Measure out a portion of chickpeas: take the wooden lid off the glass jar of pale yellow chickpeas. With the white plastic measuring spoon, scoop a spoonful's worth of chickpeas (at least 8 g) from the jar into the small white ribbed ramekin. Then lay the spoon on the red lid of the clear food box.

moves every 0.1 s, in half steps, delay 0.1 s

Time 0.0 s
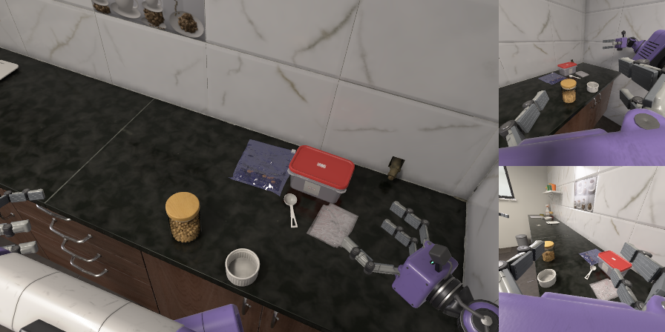C546 R573655360442507581581514557128e574680238 L405662367596507527528476407128e341720293

hold
R496502509498498496500 L507506505501500502500
R490508523496496493500 L518516513502500504500
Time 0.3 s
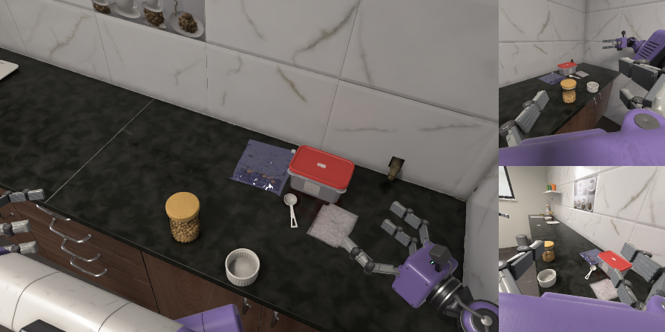C546 R573655360441507581581514557128e574680238 L405662367596507527528476407128e341720293

R477514548494492485500 L538532525504502507500
R465522572491486478500 L557548540507502510500
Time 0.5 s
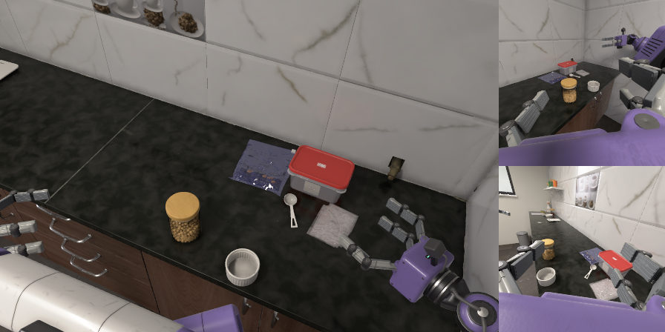C546 R571656363440511579580512559128e576679240 L408665369596509527528477407128e342720293

R457528587488482472500 L568558548508500512500
R455528593487482471500 L573562550506500512500
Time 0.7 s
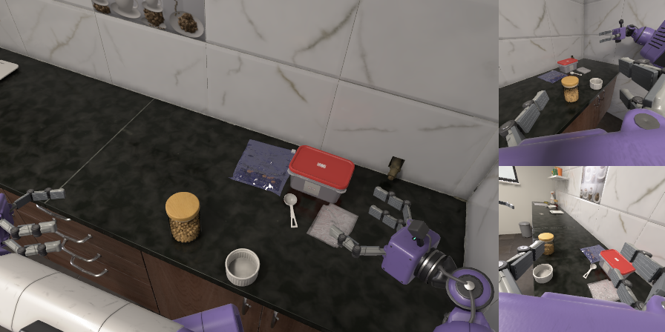C546 R567659372437520575577507564128e581674247 L415671373596512526528481406128e344721296

R455526593489484470500 L573562550506502512500
R454528594489484470500e534428602 L573562550507502514500
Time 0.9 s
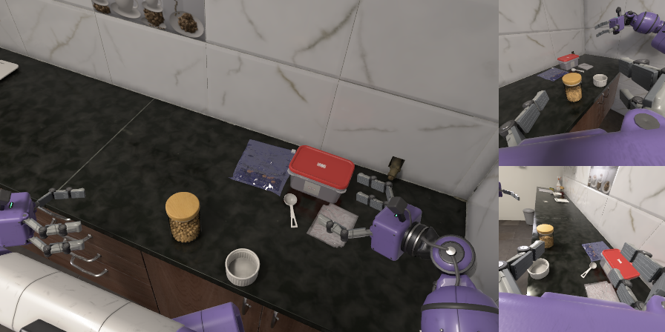C546 R562662382434530569572501569128e587668257 L423677379595515526528485405128e348723300

R454528594489484470500e525426611 L573562550507500514500
R454530594488484468500e516430618 L573562550507500514500
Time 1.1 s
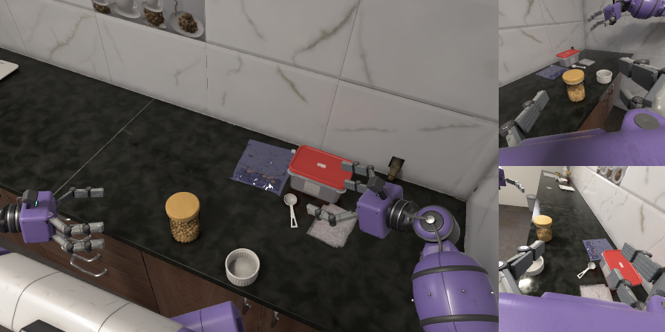C546 R557665392434541563567496574128e591660269 L431684384595520525528489405128e352724304

R455530593486484469500e506442625 L570562549509500513500
R455528593487484471500e497462630 L568560548509500513500
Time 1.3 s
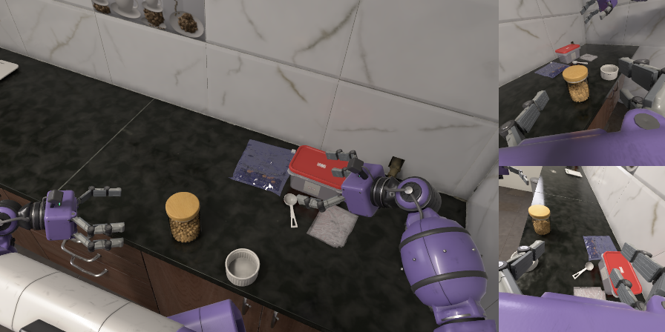C546 R552668403435552556561492579128e593653282 L439691390594523526528494404128e356725308

R453526587489484470500e486464626 L557550540505500511500
R448524578489482470500e478474619 L541534528504500507500
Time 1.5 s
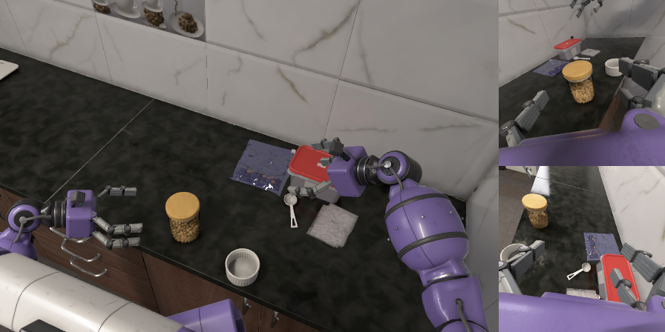C546 R547671413437561549555490583128e593649296 L447697395593527526527498404128e360726312

R434520550488482468500e474482603 L521520514503498505500
R419516517490484467500 L505506506
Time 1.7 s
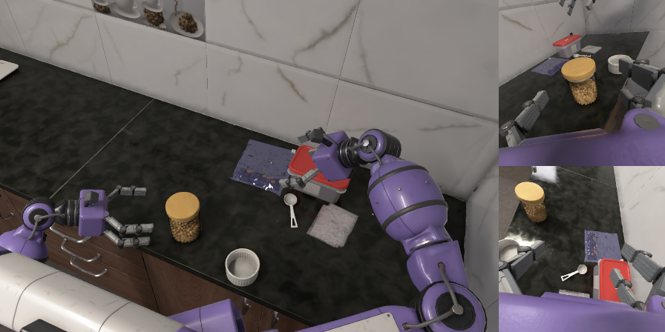C546 R541674421442570541547489587128e591645310 L451700397592528526527500404128e363726315

R407514489491484469500 L500500500
R401512474489482470500e475488560
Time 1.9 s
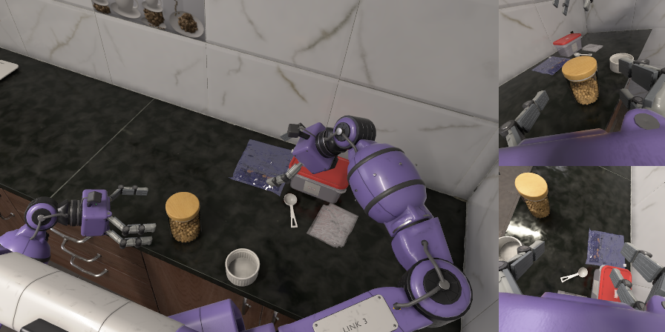C546 R531676421448579534540487591128e588643319 L451701398592529527528500404128e364726315

R399512471489482470500
R399512471489482470500
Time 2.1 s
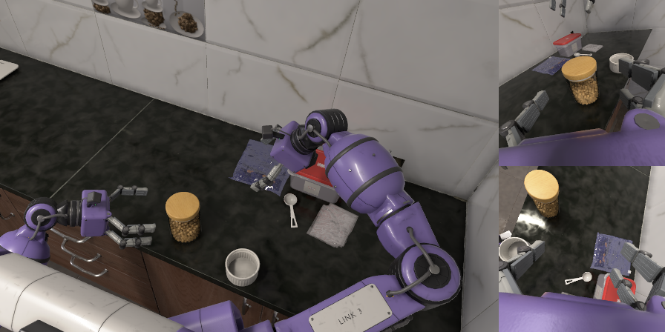C546 R520677418456585527532487594128e585642326 L451701398592529527528500404128e364726315

R399514469487482471500
R398512467487482471500
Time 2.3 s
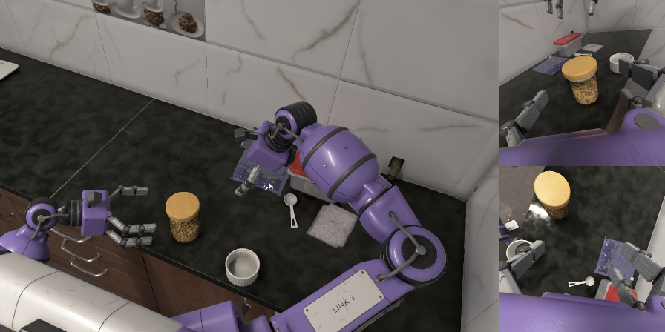C546 R509679415464591521524488596128e581640333 L451701398592529527528500404128e364726315

R399512469487482471500
R399512469487482471500
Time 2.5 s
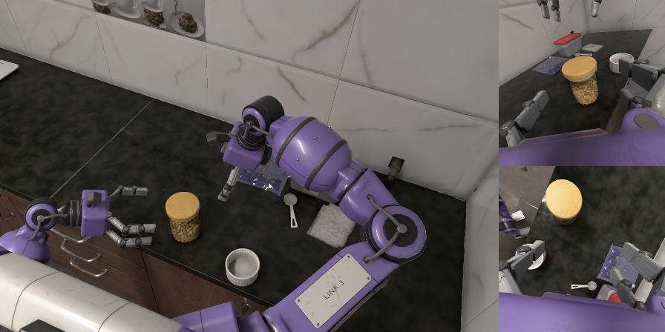C546 R498680411474596514517490598128e575637342 L451701398592529527528500404128e364726315

R399512471487482471500
R402512472487482471500e400486581
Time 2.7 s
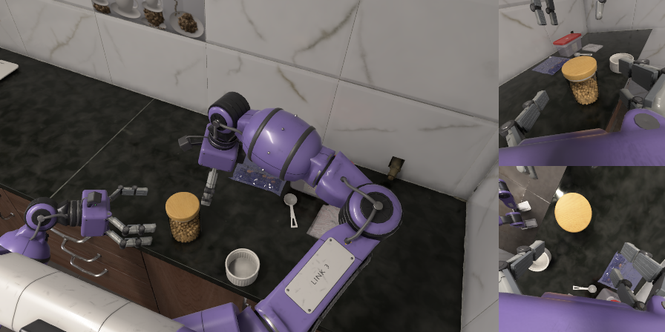C546 R487681408484598508509494599128e566634351 L451701398592529527528500404128e364726315

R420508476490484476500e410492565
R446508483494490485500
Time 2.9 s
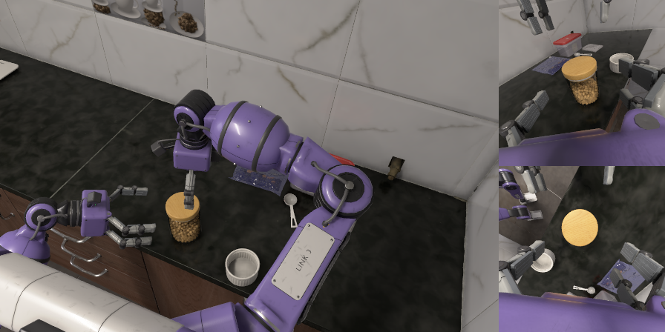C546 R476683405495600502502498600128e555632361 L451701398592529527528500404128e364726315

R472502490496494493500
R489500497
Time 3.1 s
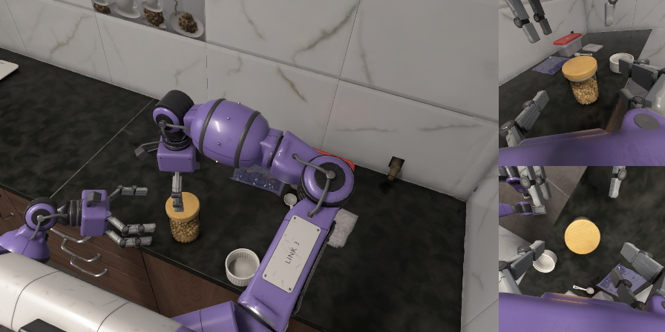C546 R472683404500600501499499600128e548632365 L451701398592529527528500404128e364726315

R498500501
hold
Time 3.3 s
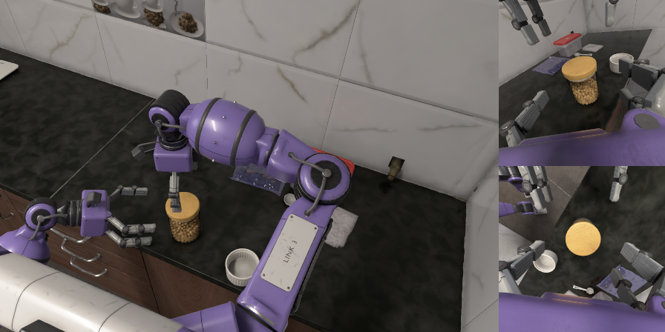C546 R471683404500600500498500600128e546631366 L451701398592529527528500404128e364726315

hold
R500504500 L505506502
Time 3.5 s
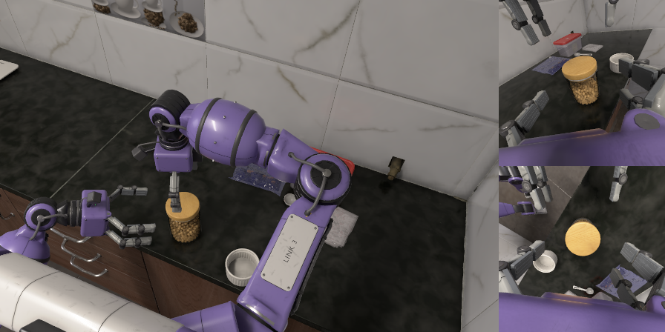C546 R471683404500600500498500600128e546631366 L451701398592529527528500404128e364726315

R500512500500500500496 L516518505
R500526500 L530534509
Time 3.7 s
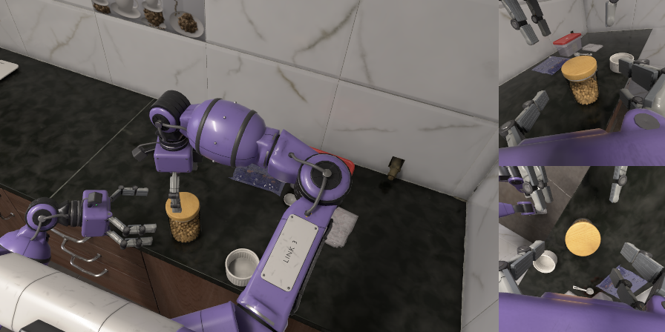C546 R471684404500600500498500600128e546631366 L452702398592529527528500404128e364726315

R500538500500500500491 L544550516500500500495e538524500
R500544500 L554558517
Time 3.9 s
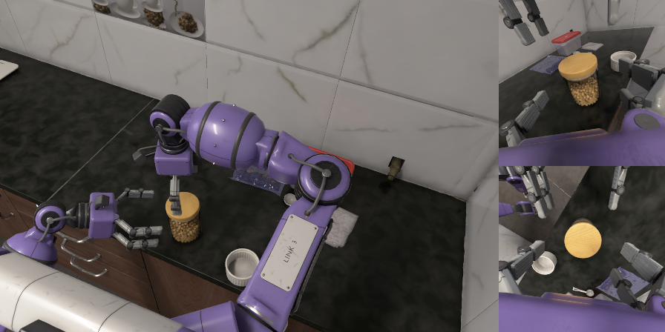C546 R471687404500600500498500600125e546632366 L455706399592529527528500404128e366727315

R498546501500500500494 L556554516500500500487
R498540501 L549542513
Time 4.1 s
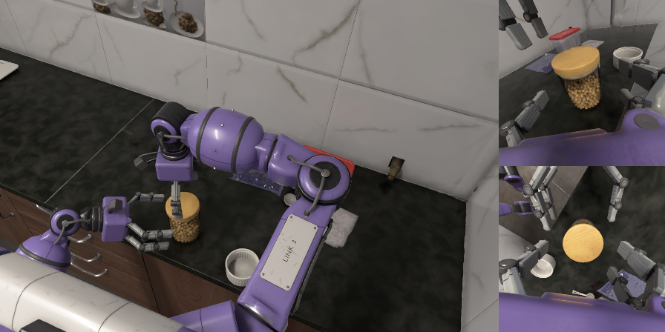C546 R471692404500600500498500600117e546633367 L462713401592529526527500404128e371730316

R500534500 L543528514500500500485
R500524500 L535518511
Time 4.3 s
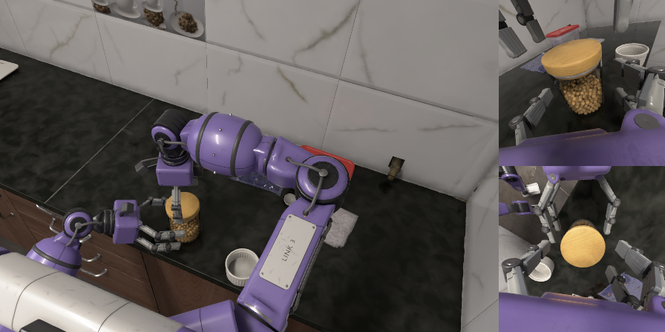C546 R471697404500600500498500600114e546634367 L467717402592529526527500404112e375732316

R500516500 L525510505
R500508500 L513506503
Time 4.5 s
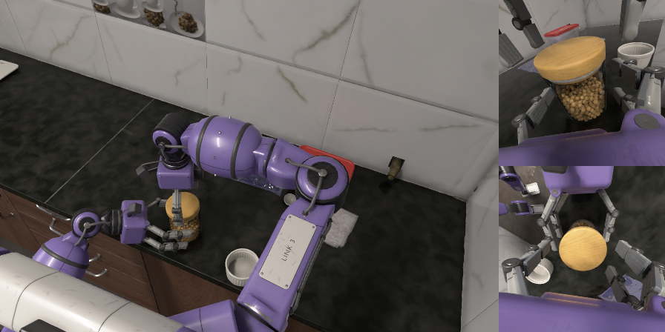C546 R471699404500600500498500600114e546634367 L471719404592529526527500404112e378732318

hold
hold
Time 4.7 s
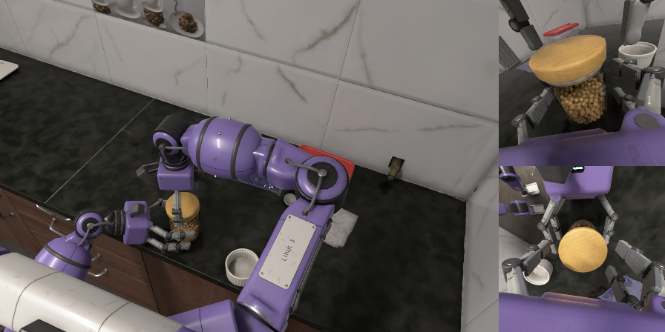C546 R471700404500600500498500600114e546634367 L472719404592529526527500404112e379732318

R500500500500500500460 L500500500500498500460
R500500500500500500460 L500500500500498500460
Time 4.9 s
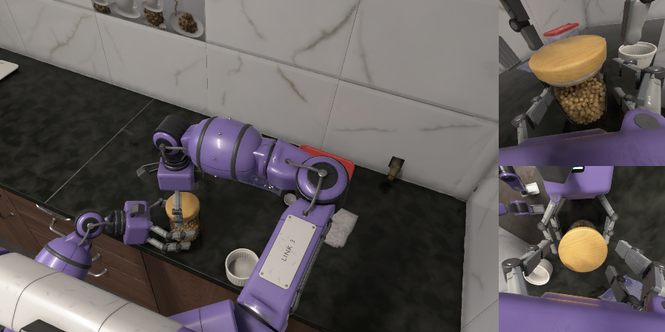C546 R471700404500600500498500600114e546634367 L472719404592529526528500404112e379732318

R500500500500500500460 L500500500500500500460
hold
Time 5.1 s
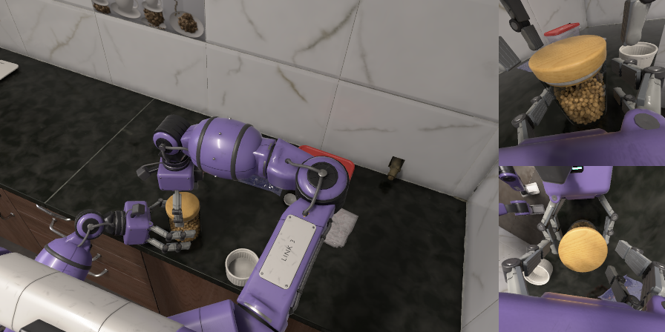C546 R471700404500600500498500600113e546634367 L472719404592529527528500404111e379732318

R500500500500500500460 L500500500500500500462
hold
